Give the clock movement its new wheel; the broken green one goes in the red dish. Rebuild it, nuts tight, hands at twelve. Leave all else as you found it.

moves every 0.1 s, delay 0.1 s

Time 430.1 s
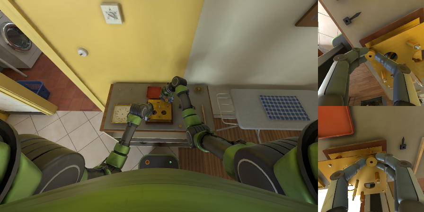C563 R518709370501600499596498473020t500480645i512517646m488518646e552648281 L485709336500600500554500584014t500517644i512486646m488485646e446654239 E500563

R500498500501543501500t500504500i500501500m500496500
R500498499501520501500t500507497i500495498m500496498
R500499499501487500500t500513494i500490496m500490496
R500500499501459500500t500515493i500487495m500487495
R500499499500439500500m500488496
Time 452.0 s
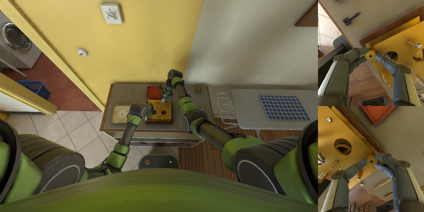C563 R518708369501600500567499574019t500481645i512518647m488516646e548638299 L484709336500600499561501579017t500519644i512485646m488484646e446654240 E500563

R499499500500561501500t500498500i500504500m500503500 L501499499500561500500
R500499500500570501500 L501499499501570499500i500499500m500499500
R500499499500573501500m500501499 L501499499501574499500
R500499498500574501500t500502501i500497500m500497500 L501498499501574498500t500500501i500499500m500502500
R499499498501570501500t500504500i500495500m500496500 L501498499500570499500t500498501m500504500
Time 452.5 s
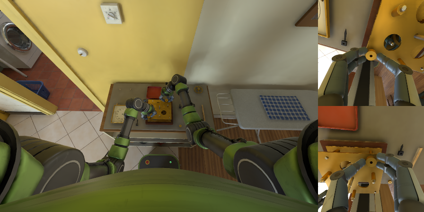C563 R518708370502600499600498492023t500479645i512521647m488518646e551646284 L484709335499600500600501501021t500521644i512483646m488483646e449654250 E500563

R499499499501563501500t500501500i500495500 L501498499500563499500
R499498500501543501500t500499500i500495500m500497500 L501499499499544499500t500497500
R499498500501520501500t500504498i500499499 L501499500499521499500t500496500m500499500
R499499499501487501500t500509497i500496498m500495498 L501499500499487500500t500496500
R499499498500459500500t500512496i500493497m500492497 L500499500500458501500t500499500i500501500m500502500
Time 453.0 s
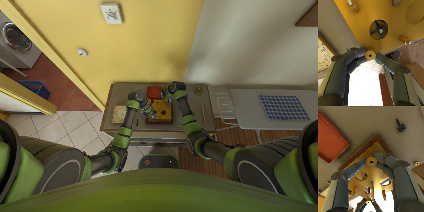C563 R518708370500600499583499444018t500482645i512517647m488516647e552650276 L485708335500600500587500452018t500518645i512482646m488483647e451654259 E500563

R500499498500439500500t500509497i500492497 L500500500500438501500t500497498i500504499m500507498
R500499498500429500500i500493498m500494498 L500499500500430500500t500494497i500506498m500509497
R500498498500426501500t500509497m500493498 L500499500501427499500t500495498i500503499m500506498
R500498498499425501500 L500499500501426500500t500494498i500503499
R500498498499429501500 L500499500502430500500
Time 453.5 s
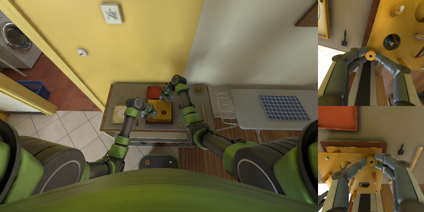C563 R518708370502600501595498530016t500483645i512516646m488515646e550643290 L485709335499600499592502539017t500519645i512484646m488485646e448655245 E500563

R500498498499437501500t500507498i500495498m500495498 L501499500502437499500t500495498
R500498498499457501500t500503499i500498499m500498499 L501499500502457499500t500498500i500501500m500502500
R500498498499480501500t500499500i500501500m500501500 L501499500502480499500t500501500i500499500m500499500
R500499499499511500500t500498500i500502500m500502500 L500499499501512499500t500502500i500498500m500498500
R500499499499539500500t500497500i500503500m500503500 L501499499500539500500t500504500i500497500m500497500
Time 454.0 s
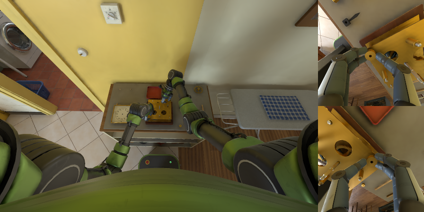C563 R518708369500600501568500574019t500481645i512518646m488517647e548638298 L485709336500600500561500579019t500520645i512482646m488483647e446654239 E500563

R500499499500559500500t500497500 L501499498500559500500
R500499499500569500500i500502500 L501499499500569500500
R500499499500573501500m500503500 L501499499500573499500i500498500m500497500
R500499499500574501500t500501501i500498500m500498500 L501498500500575498500t500499501i500502501m500503500
R499499499500570501500t500503501i500496500m500495500 L501498500500571498500t500496501i500504501m500505500
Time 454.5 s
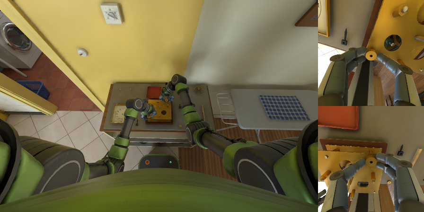C563 R518708370501600499600499494024t500479645i512520646m488520647e551646284 L484709335498600500600502504025t500523645i512480646m488481647e449654250 E500563

R499499499501564501500t500504500i500496500m500495500 L501498499500565498500t500496500i500505500
R499498500501545501500t500499500i500496500m500496500 L501499499500546499500t500494500i500505500
R499498500502523501500t500503499i500499500m500498499 L501499499499523499500t500497499i500502499m500502499
R499498499501490500500t500507498i500497499m500495498 L501499499499490500500t500494498i500505498m500505498
R500499498500461500500t500511496i500494497m500492497 L500499500500461500500t500490496i500509497m500509497
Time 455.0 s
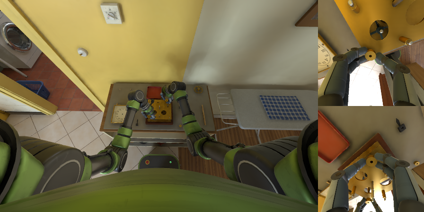C563 R518708370500600500583500444017t500482645i512517647m488516647e552650276 L485709335500600500587500451018t500519646i512483647m488484647e451654259 E500563

R500499498500440500500i500493497 L500499500500440500500t500490496i500509497m500510497
R500499498500430501500t500510496i500493497m500492497 L500499500500430500500
R500498498500426501500i500493498 L500499499500427500500t500492498i500506498m500507498
R500498498500426501500 L500499500501426500500
R500498498499429501500 L500499500501430499500t500490497i500507498m500508497
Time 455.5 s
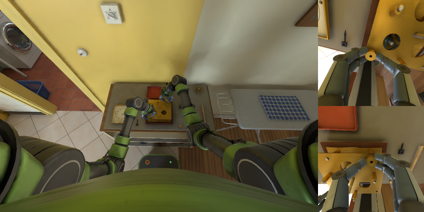C563 R518708370501600501596498529015t500483645i512515646m488515646e551644290 L484709335499600499593502538017t500519646i512485647m488485647e448655245 E500563

R500498498499435501500t500508497i500495498m500494498 L501499500502436499500t500491497i500506498m500507498
R500498498498454501500t500503499i500498499m500497499 L501499500502455499500t500496499i500503499m500503499
R500498499499477500500t500499500i500501500m500501500 L501499500502477499500t500501500i500499500m500499500
R499498499499509500500t500498500i500502500m500502500 L501499499501509500500t500502500i500498500m500498500
R499499499500537500500t500497500i500503500m500503500 L501499498500537500500t500504500i500497500m500498500
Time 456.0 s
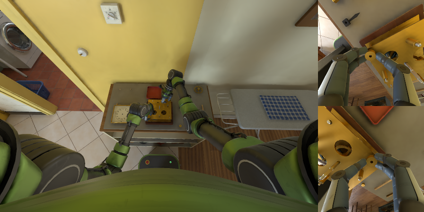C563 R518708369500600500565500576018t500481645i512517646m488516646e548638299 L485709336500600500558500581019t500520646i512483647m488483647e446654240 E500563

R500499499500557500500t500497500 L501499498500557500500t500505500i500496500m500497500
R500499499500568500500t500498500i500502500 L501499499500568499500i500496500m500496500
R500499499500573501500i500502500m500503500 L501499499501573499500t500501500m500496500
R500499499500574501500t500500501i500499500m500499500 L501498500501575499500t500498500i500503500m500504500
R499499499501571501500t500503501i500496501m500495500 L501498500500572499500t500494500i500506500m500507500
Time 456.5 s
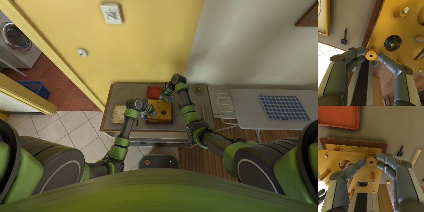C563 R518708370501600499600498496024t500478645i512520646m488520646e551646285 L484709335499600500600501506027t500524646i512479647m488480647e449654249 E500563

R499499499501565501500m500495500 L501498500499566499500
R499498499501547501500t500505500i500496500m500496500 L501499499499548499500t500494500i500505500m500503499
R499498499501525501500t500503499i500499499m500499499 L501499499499526499500t500498499i500502499m500503499
R500499499501494501500t500507497i500496498m500495498 L501499500500493499500t500495498i500504498m500506498
R500499499500464500500t500507496i500495497m500494497 L501499500500463500500t500491496i500507497m500510496
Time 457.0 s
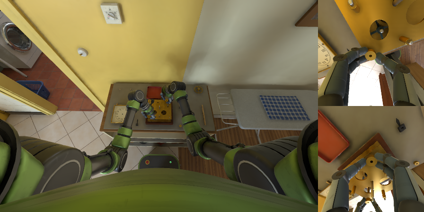C563 R518708370500600499582499443018t500482645i512517647m488516646e552650276 L485709335500600500587500450017t500519646i512484647m488484647e451654259 E500563

R500499498500442500500t500505498i500495498 L501499500500442500500t500490496i500508497m500511496
R500498498500431500500t500507498i500494498m500494498 L500499500500431500500t500493497i500505498m500509496
R500498498500426501500t500508498m500494499 L500499500500427500500t500494498i500504499m500508497
R500498499500425502500t500507498i500495499m500495499 L500498500501426500500
R500498499499429502500 L500498500501429499500
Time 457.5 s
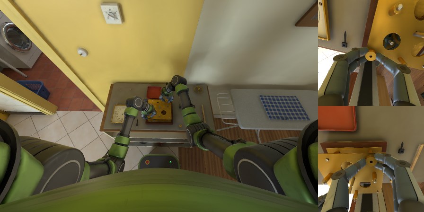C563 R518708370502600500596498527016t500482645i512516646m488515646e551644289 L484709335498600499593502536016t500518645i512486646m488485647e448655246 E500563

R500498499499435501500 L501498500502435499500t500494498i500503499m500507498
R499498498499452501500t500503499i500498499m500498499 L501498500502452499500t500497499i500501499m500503499
R499498499499474500500t500499500i500501500m500501500 L501498500502474499500t500501500i500499500m500499500
R499498499500505500500t500498500i500502500m500502500 L501499500501505499500t500502500i500498500m500498500
R499499499500535500500t500497500i500503500m500502500 L501499499500535500500t500503500i500498500m500498500
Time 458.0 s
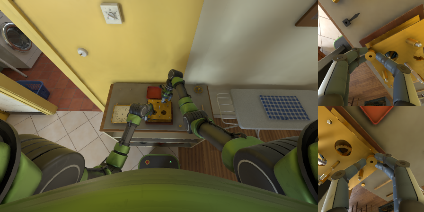C563 R518708369501600500566500575020t500481645i512517646m488517646e548638299 L485708336500600500559500581019t500519645i512484646m488483647e446654239 E500563

R500499499500556500500t500497500m500502500 L501500498500556500500t500504500i500497500m500497499
R500499499500568500500t500499500 L501499499500568500500t500501500
R500499499500572501500i500502500m500502500 L501499499500573499500i500497500
R499499499500574501500t500500501i500499500m500500501 L501498500500575498500t500500501i500500501m500501500
R499499499501571501500t500504500i500495500m500495500 L501498499500572498500t500496500i500505500m500504500
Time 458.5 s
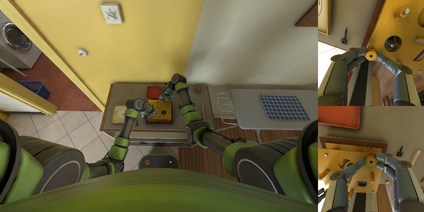C563 R518708370501600499600499509024t500478645i512520646m488519647e551644288 L484709335498600500598502518024t500522645i512481646m488480646e449655246 E500563

R499499499501566501500t500504500i500495500 L501498499500567498500t500496500i500505500
R499498500501550501500t500505500i500495500 L501499499500550499500t500495500m500505500
R499498499501528501500t500502499i500499499m500498499 L501499499499528499500t500497499i500502499m500501500
R499499499501497501500t500506497i500496498m500495498 L501499499499497500500t500494497i500506497m500503498
R500499499501467500500t500510496i500492497m500492497 L500499499500466500500t500492497i500507497m500505498
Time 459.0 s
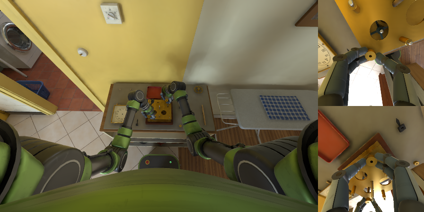C563 R518708370500600499581499442019t500481646i512517647m488516647e552650276 L485708335500600500586500449017t500519645i512484647m488484647e451654259 E500563

R500499499500444500500i500491497m500491497 L500499500500444500500t500495498i500505498m500504498
R500498499500432500500 L500499499500431500500t500494498i500506498m500506498
R500498498500426501500m500493498 L500499500500427499500
R500498498500425501500 L500499500501425499500t500492497i500507498m500506498
R500498499499427502500m500494498 L500499500501428499500t500491497m500507498
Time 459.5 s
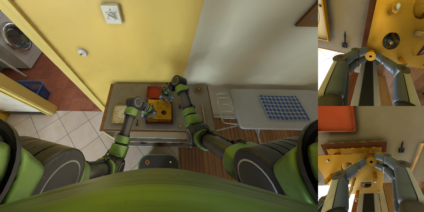C563 R518708370502600501597498524016t500482645i512516646m488514646e551644289 L485709335499600499594501533016t500518645i512486646m488485646e449655246 E500563

R499498499499433501500 L500498499502433500500i500507498
R499498498499448501500 L501498500502449499500
R499498498499468501500 L501498500502469499500
hold
R499498498499494500500
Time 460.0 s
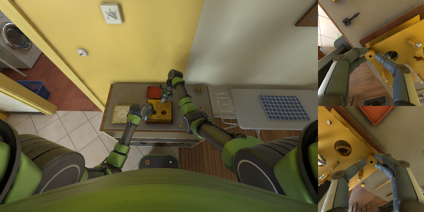C563 R518708369500600501563499578016t500482645i512516646m488514646e547638299 L485709335500600499556500583015t500517645i512485646m488485646e446654239 E500563

hold
hold
Li500508497
R499498499500501500500t500504499i500496499m500497499 L501499499501502501500t500496499i500504499m500504499
R499499499500506500500t500499500i500501500m500501500 L500499499501507501500t500501500i500499500m500499500
R499499499500525500500t500498500i500501500m500501500 L500499499500525501500t500502500i500498500m500498500
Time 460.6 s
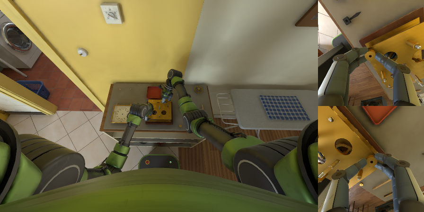C563 R518708369501600500562500578017t500482645i512517647m488515647e547637299 L485708335500600500555500583016t500518645i512484647m488484646e446654239 E500563

R499499499500545500500t500497500i500503500m500502500 L500500499500545500500t500503500i500497500m500497500
R500499499500561500500t500497500i500503500m500503500 L501500499500561500500t500503500i500497500m500496500
R500499499500569501500 L501499499500570499500m500497500
R500499499500573501500t500500499 L501498499500573499500t500502500
R500499499500574501500t500502501i500496500m500496500 L501498499500574499500t500498500i500504500m500503500
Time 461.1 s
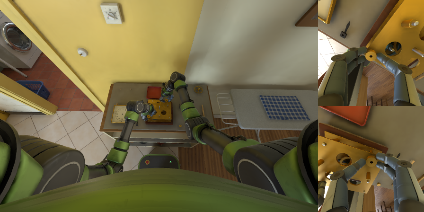C563 R518708370501600500597499523025t500478645i512521647m488519647e551645287 L484709335499600499595502532024t500522645i512481647m488480647e449655247 E500563

R499499499501570501500t500503501i500495500m500495500 L501498499500571498500t500496501i500505500m500505500
R499498499501563501500t500503501i500495500 L501498499500563499500
R499498499501543501500t500501499i500499499m500498499 L501499499499544499500t500498500i500501500m500504500
R499498499501520501500t500505498i500497499m500496498 L501499499499520499500t500497498i500504498m500502499
R499499499501487500500t500508496i500494497m500493497 L500499500500487500500t500493497i500508497m500504498
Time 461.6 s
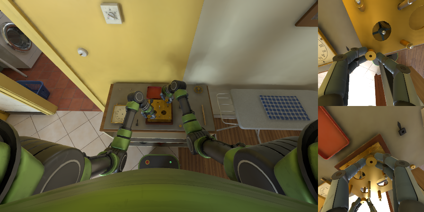C563 R518708370500600499582499443019t500481645i512517647m488516647e552650276 L485708335500600500587500451019t500519646i512483647m488484647e451654259 E500563

R500499498501459500500t500509497i500492497m500492497 L500499500500459500500t500491496i500510496m500507497
R500499498500439500500t500505498i500494498m500494498 L500499500500439500500
R500498498500429501500t500505499 L500499500500430500500t500491497i500509497m500507498
R499498498500426501500t500507498i500494498 L500498500501426500500
R499498498500426501500t500506499i500495499m500496499 L500498500501426500500
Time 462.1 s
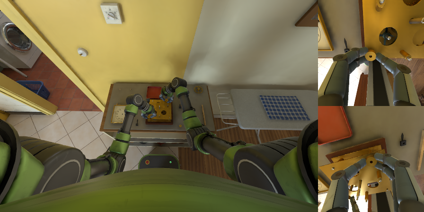C563 R518708370502600500600498491016t500482644i512516646m488514646e552647283 L485709335499600499600501500016t500518644i512485646m488485646e450654251 E500563

R499498498499430501500t500506498 L500498500502430499500
R500498498499437501500t500505499i500496499m500497499 L500498500502437499500t500492497i500506498m500505498
R499498498499457501500t500502499i500498499m500498499 L501498500502457499500t500497499i500502499m500502499
R499499499499480501500t500499500i500500499m500500499 L501498500502480499500t500501500i500499500m500499500
R499499499499512500500t500498500i500502500m500502500 L501499499501512499500t500502500i500498500m500498500
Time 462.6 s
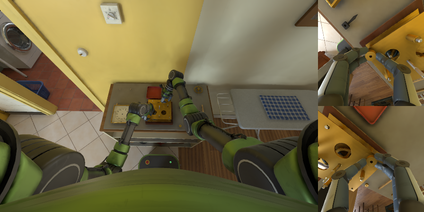C563 R518708369500600501567499575017t500482645i512516646m488515646e548638299 L484709336499600499560501580017t500518645i512484646m488484646e446654240 E500563

R500499499500539500500t500497500i500503500m500503500 L501499498500539500500t500504500i500498500m500497500
R500499499500559500500t500497500 L501499498500559500500i500498500
R500499499500569500500t500499500i500502500 L501499499500569499500i500497500m500497500
R500499500500573501500t500499500i500502500m500503500 L501499499500573499500i500496500m500497500
R500499499500574501500t500501500i500498500m500498500 L501499500500575498500t500499501i500503500m500502500
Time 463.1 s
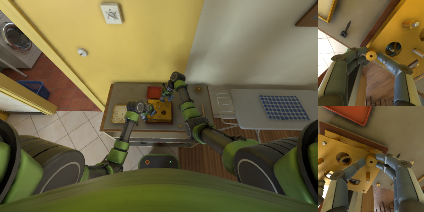C563 R518708370501600500597499524023t500479645i512520646m488518646e551645288 L484709335498600499594502534024t500523645i512481647m488480646e449655247 E500563

R499499499501570501500t500504500i500496500m500496500 L501498500500571498500t500497501i500505500m500504500
R499498499501564501500 L501498499500565498500t500496500
R499498500501545501500t500504500i500496500m500497500 L501498499500546499500t500495500i500503500m500504500
R499498499501523501500t500502499i500498499m500499499 L501499498499523500500t500498500m500501500
R499499499501490500500t500505498i500495498m500496498 L501499499499490500500t500495498i500505498m500503499
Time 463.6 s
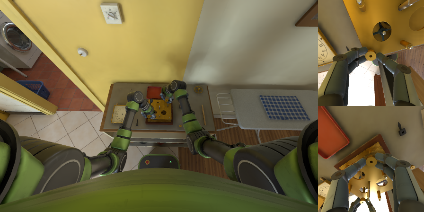C563 R518708370501600499585499447019t500481645i512518647m488516647e552649276 L485708335500600501589500454019t500520646i512484647m488483646e451654258 E500563

R500499498501461500500t500509496i500492497m500493497 L500500499499461500500t500491496i500509496m500506497
R500499498500441500500 L500500500500440500500t500490496i500510496m500508497
R499498499500430501500m500493498 L500499500500430500500i500510497
R499498499500427501500i500492497 L500499499501426500500i500509497
R500498499500426501500 L500499499501425500500
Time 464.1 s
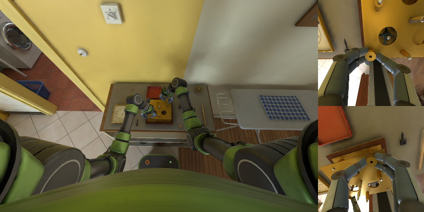C563 R518708369502600500600498499016t500482644i512517646m488515646e551645286 L485709335499600499600501507017t500519645i512485646m488484646e449654248 E500563

R500498499499429501500 L500498499502429499500
R499498498499435501500 L500498500502435499500t500492497i500507497m500506498
R499497498499453501500 L501498500502454499500t500496499i500503499m500502499
R499495498499473501500 L501498500502477499500t500501500i500499500m500499500
L501499499501509499500t500502500i500498500m500498500
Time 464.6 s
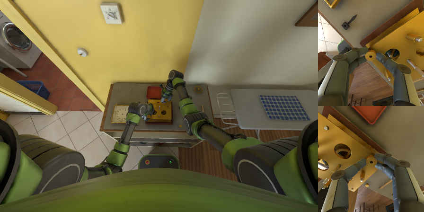C563 R518708369501600500569499572016t500482644i512516646m488515646e548638298 L484709335499600499563502578017t500519645i512485646m488484646e447654240 E500563

R500497498500496500500 L501499498501537500500t500503500i500497500m500497500
R500498499 L501499499500557500500t500503500
L501499499501568500500
L501499500500573499500t500501500i500497500m500498500
L501499500500574498500t500499500i500502500m500501500
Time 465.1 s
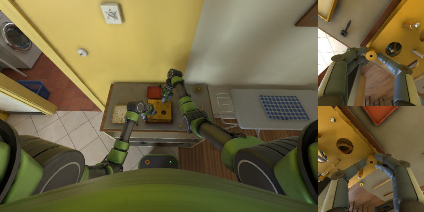C563 R518707369500600500561500579016t500482644i512516646m488515646e547637300 L484709335498600499590502544025t500523645i512481647m488481646e448655244 E500563

L501498500500571498500t500496500i500505500m500504500
L501498499500566498500
L501498499500548499500t500496501m500504501
L501498499499526499500t500501500i500501500m500500501
L501499499499494500500t500497499i500504499m500502499
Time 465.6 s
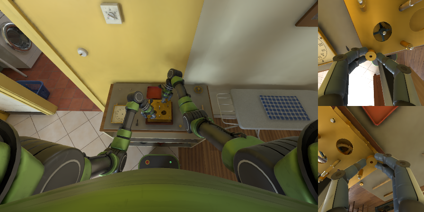C563 R518707369500600500562500579016t500482644i512516646m488515646e547637299 L485708335500600501588500452019t500520646i512484647m488483647e451654259 E500563

L500500499500464500500t500492497i500507497m500506497
L500500499500442500500t500490496i500509497m500508497
L500499499500430500500m500509497
L500498499500426500500t500491497m500509497
L500498499501425500500
